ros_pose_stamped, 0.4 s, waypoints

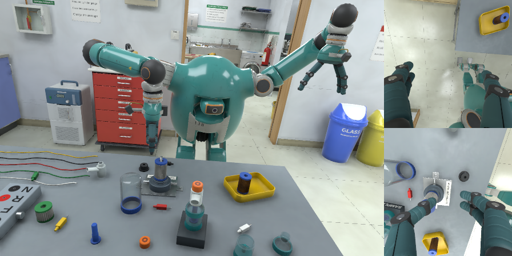R 500 -228 135, 1 0 -100, -99 -13 -1, 45, tips 0 -31 145, 12 31 146, -12 31 146. L 376 357 337, 0 0 -100, 0 -100 0, 126, tips 0 75 145, 12 -74 147, -12 -74 147. Base. Camera 1200 -143 500, -92 5 -39, 2 100 8
right_pose: {position: {x: 0.4998, y: -0.2278, z: 0.1346}, orientation: {x: -0.751, y: 0.661, z: -0.005, w: 0.004}}
right_gripper: {position: 0.0453}
right_thumb: {thumb_x: 0.0000, thumb_y: -0.0314, thumb_z: 0.1450}
right_index: {index_x: 0.0115, index_y: 0.0309, index_z: 0.1462}
right_middle: {middle_x: -0.0115, middle_y: 0.0310, middle_z: 0.1460}
left_pose: {position: {x: 0.3757, y: 0.3566, z: 0.3370}, orientation: {x: 1.000, y: 0.001, z: 0.000, w: 0.001}}
left_gripper: {position: 0.1261}
left_thumb: {thumb_x: 0.0000, thumb_y: 0.0751, thumb_z: 0.1454}
left_index: {index_x: 0.0115, index_y: -0.0741, index_z: 0.1465}
left_middle: {middle_x: -0.0115, middle_y: -0.0741, middle_z: 0.1465}
base: {forward: 0.0000, left: 0.0000, turn_left: 0.000}

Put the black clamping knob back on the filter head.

right_pose: {position: {x: 0.4467, y: -0.2617, z: 0.0550}, orientation: {x: -0.734, y: 0.679, z: -0.005, w: 0.003}}
right_gripper: {position: 0.0437}
right_thumb: {thumb_x: 0.0000, thumb_y: -0.0314, thumb_z: 0.1458}
right_index: {index_x: 0.0115, index_y: 0.0296, index_z: 0.1470}
right_middle: {middle_x: -0.0115, middle_y: 0.0295, middle_z: 0.1468}
left_pose: {position: {x: 0.3758, y: 0.3567, z: 0.3370}, orientation: {x: 1.000, y: 0.001, z: 0.000, w: 0.000}}
base: {forward: 0.0001, left: 0.0000, turn_left: 0.000}
